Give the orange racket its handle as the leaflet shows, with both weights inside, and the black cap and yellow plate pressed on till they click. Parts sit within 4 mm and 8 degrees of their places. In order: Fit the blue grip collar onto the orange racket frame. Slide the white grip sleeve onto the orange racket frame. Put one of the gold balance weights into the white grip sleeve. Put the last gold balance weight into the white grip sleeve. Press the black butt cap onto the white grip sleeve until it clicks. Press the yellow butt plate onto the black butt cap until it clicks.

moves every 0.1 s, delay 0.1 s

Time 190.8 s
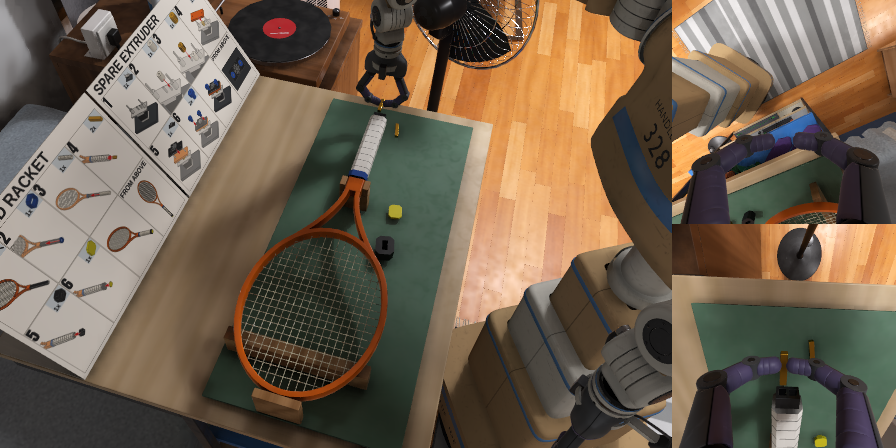C555 R527728493498600495596500472004t500489630i500510630e577635503 L582699302501600500433500425018t500518630i500483630e611609263

R499500491
R499501491
R499500490
R499500490
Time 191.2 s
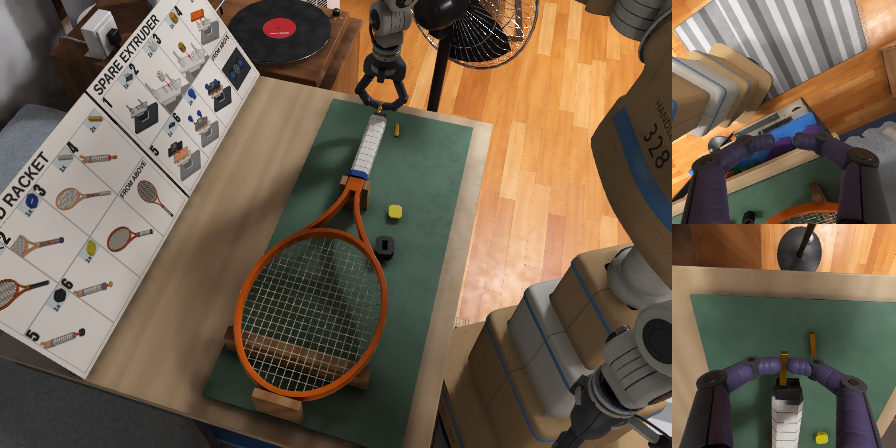C555 R526728490498600495596500471004t500489630i500510630e576635502 L582699302501600500433500425018t500518630i500483630e611609263

R499500491
R499500492
R500500495
hold
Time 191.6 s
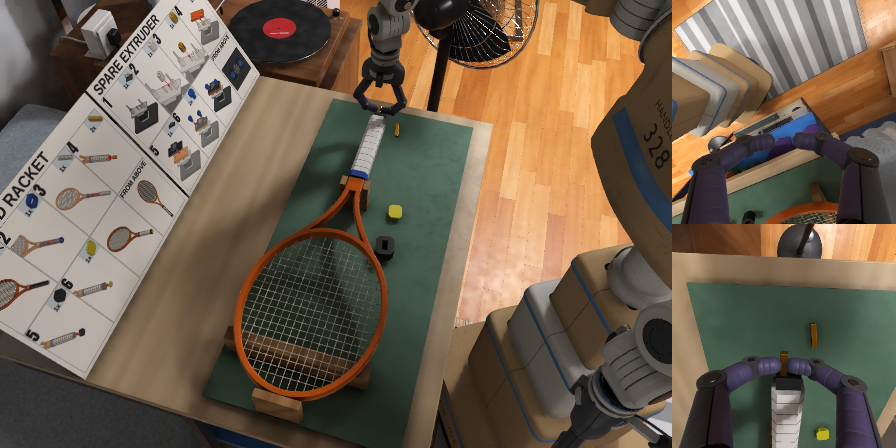C555 R525728486498600495596500471004t500489630i500510630e574635500 L582699302501600500433500425018t500518630i500483630e611609263

R501500499
hold
hold
Rt500502499i500498499
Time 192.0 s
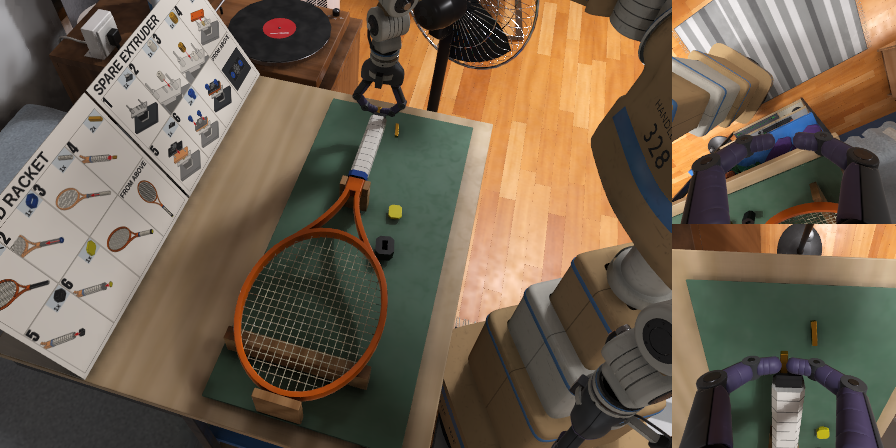C555 R525728486498600495596500471004t500489630i500510630e574635500 L582699302501600500433500425018t500518630i500483630e611609263

Rt500499500i500499500
Rt500498500i500502500
Rt500496500i500504500
Rt500494500i500506500
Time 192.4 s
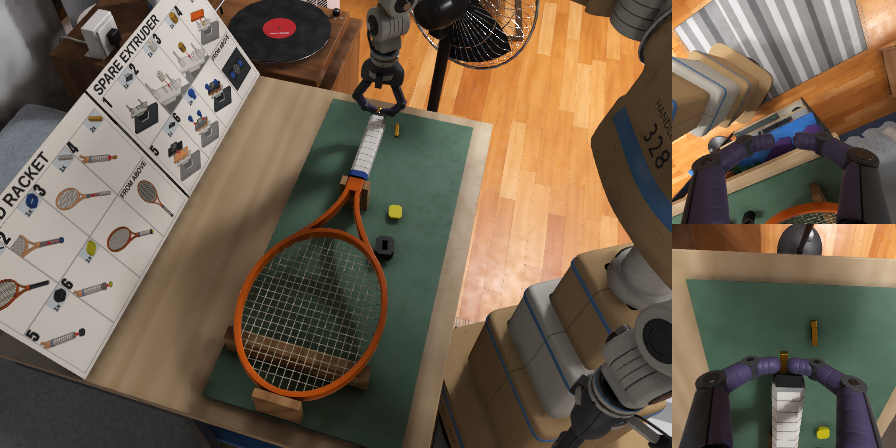C555 R525728486498600495596500471006t500488630i500511630e574635500 L582699302501600500433500425018t500518630i500483630e611609263

hold
Rt500498500
hold
R503501504i500501500
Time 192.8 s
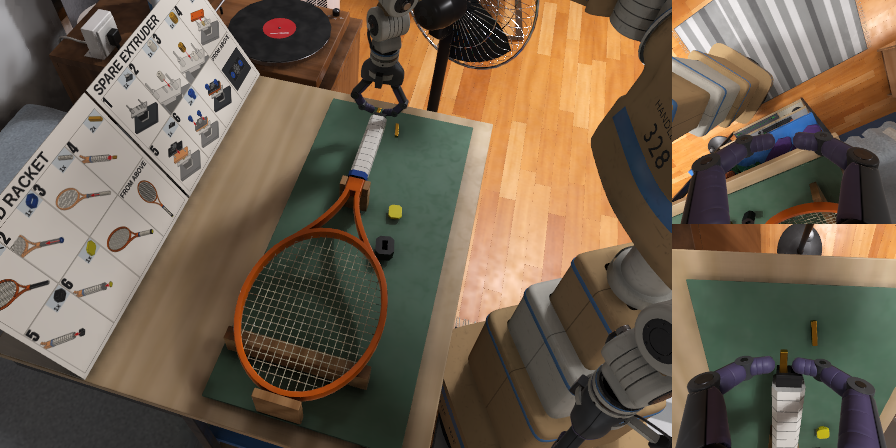C555 R525728486498600495596500471017t500482630i500516630e574635500 L582699302501600500433500425018t500518630i500483630e611609263

R505501513
R502501517
R494502515
R489503507
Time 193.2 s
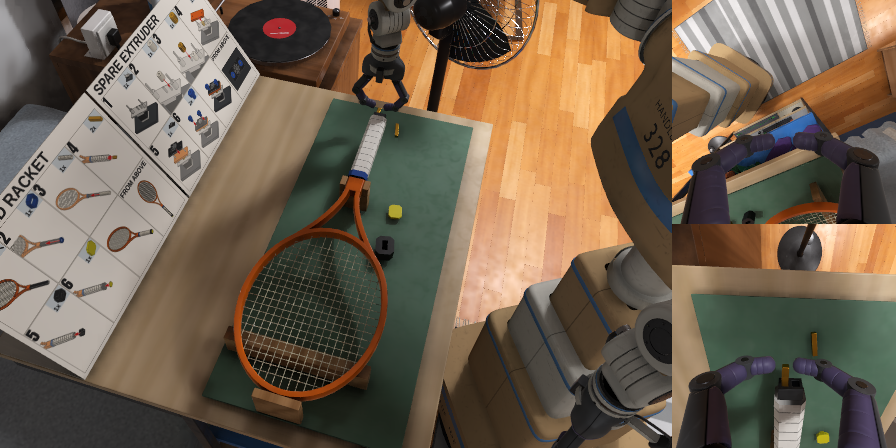C555 R526728491498600494596500471017t500483630i500517631e575635501 L582699303501600500433500425018t500518630i500483630e611609263

R491502498
R494501492
R497500490
R498500489
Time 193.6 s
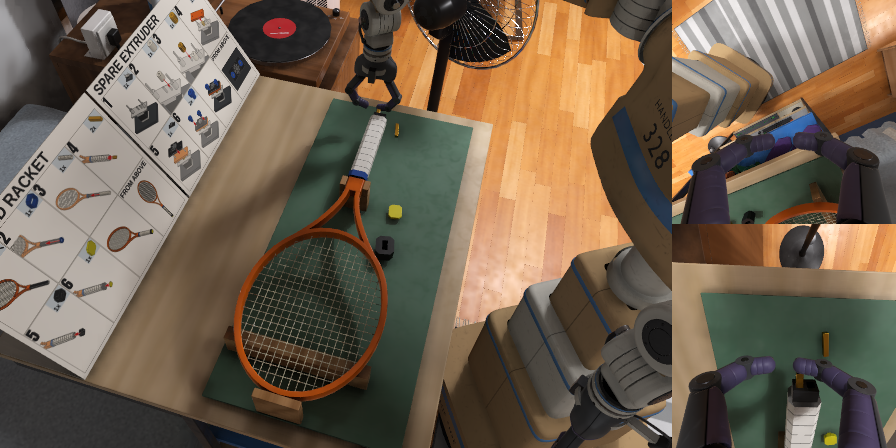C555 R522729491498600495596500471018t500483630i500517631e572636498 L582699302501600500433500425018t500518630i500483630e611609263

R498500488
R499501491
R500501495
hold
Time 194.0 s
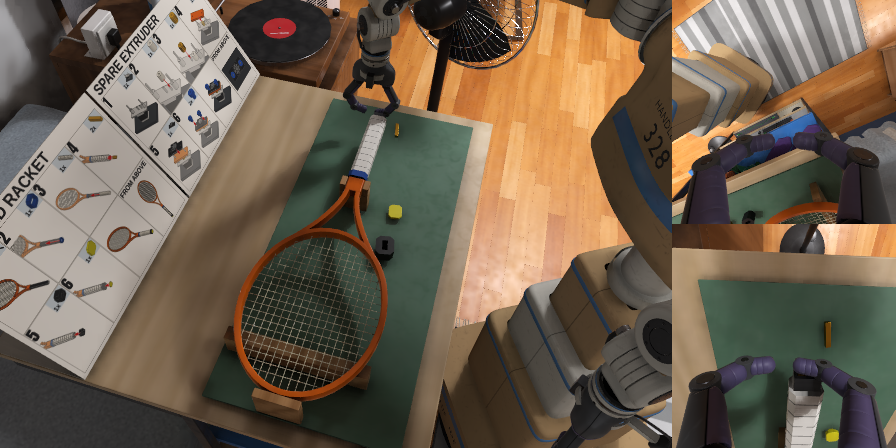C555 R521729487498600495596500471017t500483630i500517630e570636496 L582699303501600500433500425018t500518630i500483630e611609263

hold
R507500503500499500500
R517501508501496500500
R533507506503491500500
R545513501504487499500
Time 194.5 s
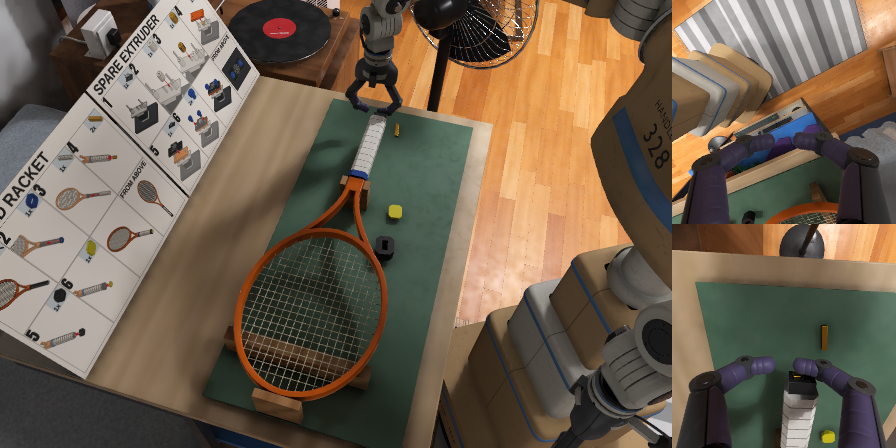C555 R523729489499600495596500474017t500483630i500517630e573636499 L582699302501600500434500425018t500518630i500483630e611609263

R536512498503489499500
R521508498502494499500
R508503498
R503501499500499499500
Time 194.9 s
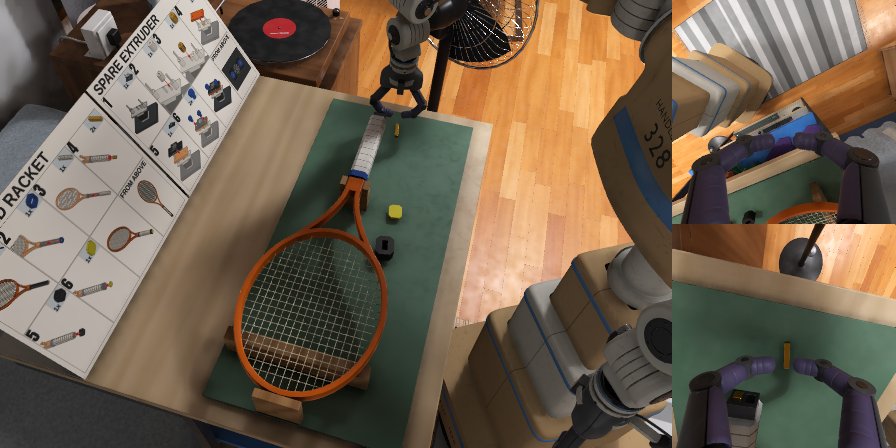C555 R537733489500600500599500487017t500483630i500517630e580637506 L582699302500600500434500425018t500518630i500483630e611609263

hold
hold
R501500499
hold
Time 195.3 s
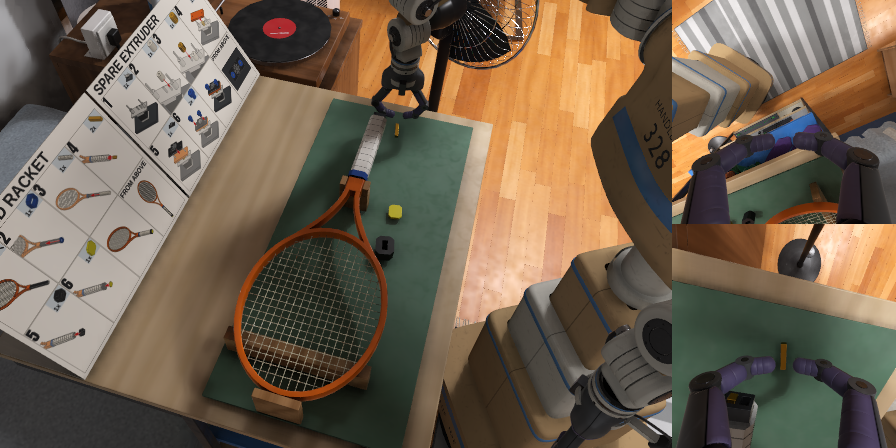C555 R537734489501600500599499488017t500483630i500517630e580637506 L582699302501600500433500425018t500518630i500483630e611609263

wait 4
R502508504
R502515508500499501500
R502517506
R501516501
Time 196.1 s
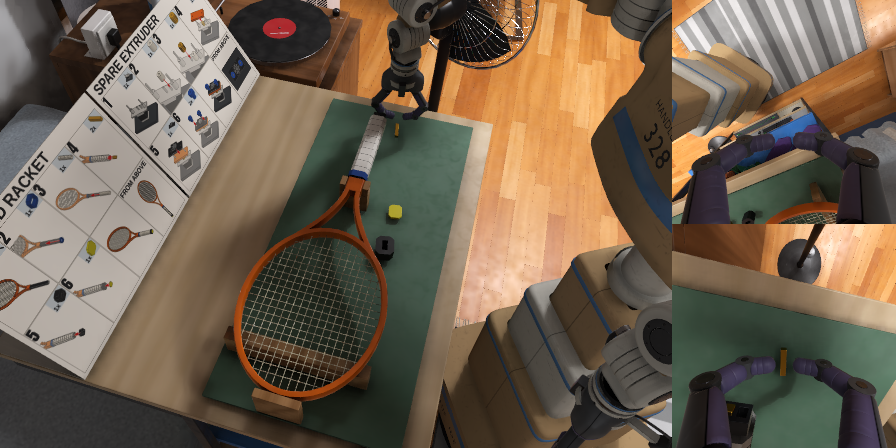C555 R537737491500600499599500489017t500483630i500517630e580638505 L582699302501600500433500425018t500518630i500483630e611609263

R500514494
R500512489
R501507491
hold
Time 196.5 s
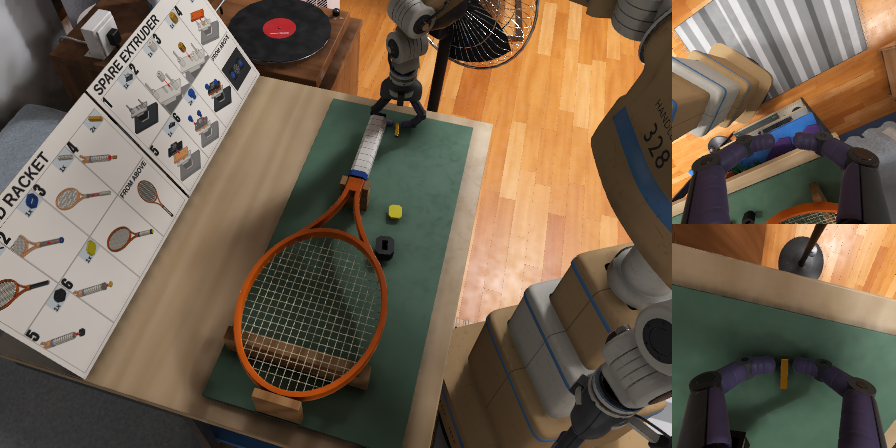C555 R537743489500600500599500489017t500483629i500517630e578641503 L582699302501600500433500425018t500518630i500483630e611609263

Rt500499501
hold
Ri500501501
hold
Rt500504501i500496501
hold
Rt500504500i500495500
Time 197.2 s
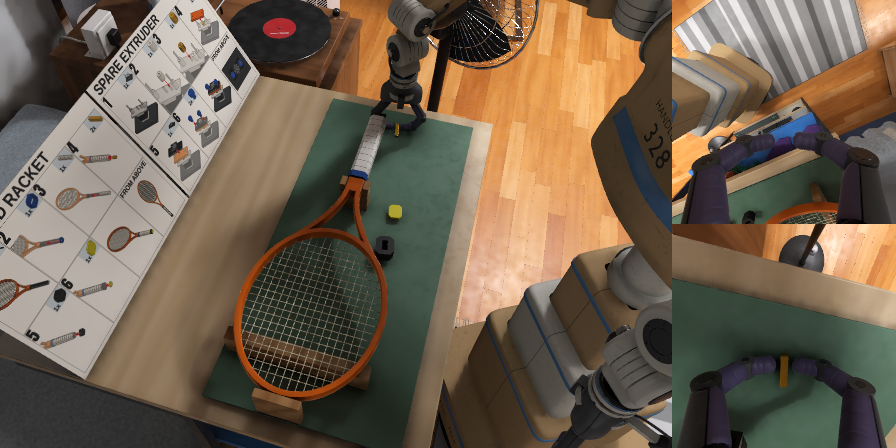C555 R537743488500600499599500489015t500484630i500516630e578641503 L582699302501600500433500425018t500518630i500483630e610609263

R501502500t500504500i500495500
Ri500495500
Rt500503500i500495500
Rt500503500i500500501
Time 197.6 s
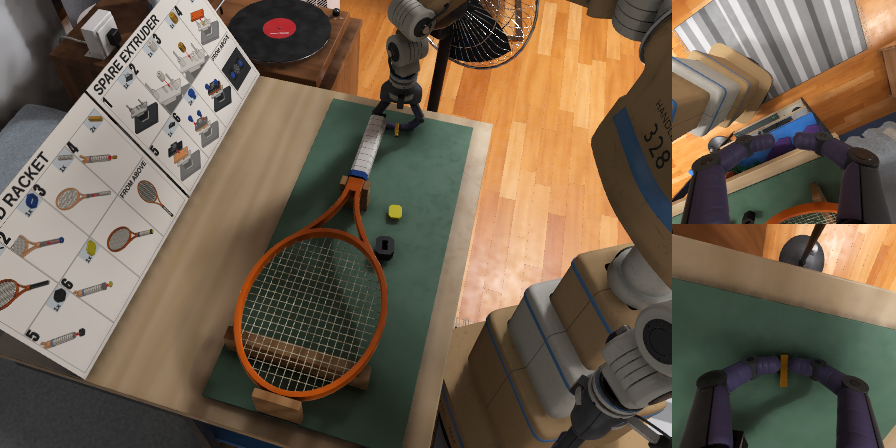C555 R537743488500600499599500489005t500489630i500511631e578641503 L582699302501600500433500425018t500518630i500483630e610609263

Rt500500499i500498499
Rt500501498i500495497
hold
R501501500t500502499
R501498500i500496499
